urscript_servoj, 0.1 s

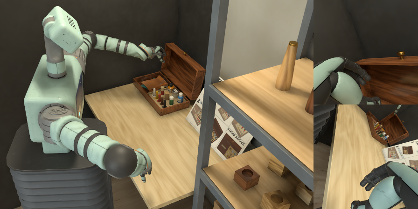R joints 92 70 -124 130 30 -17 51, 334 -158 142, 6 -2 -100, 29 96 0, 30, tips 13 18 104, 18 60 106, 3 61 105. L joints 4 82 -13 97 34 -73 141, 467 639 241, 54 21 -82, -16 -93 -34, 34, tips 13 -16 104, 18 -63 106, 4 -64 105. Torso joints 301. Base. Camera 313 -1149 1218, 5 81 -59, 100 -6 0
servoj([1.6142, 1.2137, -2.1693, 2.2774, 0.5221, -0.3017, 0.8895]) # right
rq_move(159) # right
set_thumb([0.013, 0.018, 0.104]) # right
set_index([0.018, 0.060, 0.106]) # right
set_middle([0.003, 0.061, 0.105]) # right
servoj([0.0628, 1.4354, -0.2223, 1.6998, 0.5986, -1.2687, 2.4680]) # left
rq_move(146) # left
set_thumb([0.013, -0.016, 0.104]) # left
set_index([0.018, -0.063, 0.106]) # left
set_middle([0.004, -0.064, 0.105]) # left
set_torso([0.301])
set_base([0.000, 0.000, 0.0000])

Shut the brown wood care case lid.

servoj([1.6169, 1.2146, -2.1705, 2.2785, 0.5232, -0.3013, 0.8892]) # right
rq_move(160) # right
servoj([0.1354, 1.3681, -0.2042, 1.6785, 0.5828, -1.3754, 2.5672]) # left
rq_move(140) # left
set_thumb([0.013, -0.015, 0.104]) # left
set_middle([0.003, -0.064, 0.105]) # left
set_base([0.000, 0.000, 0.0002])
